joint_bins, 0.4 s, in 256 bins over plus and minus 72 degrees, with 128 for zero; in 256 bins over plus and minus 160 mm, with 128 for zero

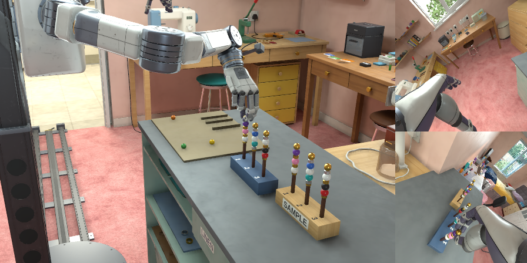R joints 77 60 -85 102 53 -108 126, 521 -414 175, 0 0 -100, 5 -100 0, 11, tips 15 33 124, 24 59 126, 6 59 126, -10 41 56, -22 42 51. L joints 79 73 -51 117 69 -96 52, 500 375 385, 0 0 -100, -96 -29 0, 96, tips 15 12 123, 21 -106 124, 4 -106 125, -13 -107 122, -28 -104 102. Torso joints 760. Base. Camera -22 -1452 591, 33 87 -37, 93 -36 0

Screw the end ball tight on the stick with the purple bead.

128 152 124 145 118 180 62 45 129 128 128 128 130 128 128 130 128 128 127 131 129 126 131 128 128 128 128 128 128 128 255 128 128 128 128 128 128 128 128 128 128 128 128 128 128 128 127 128 128 128
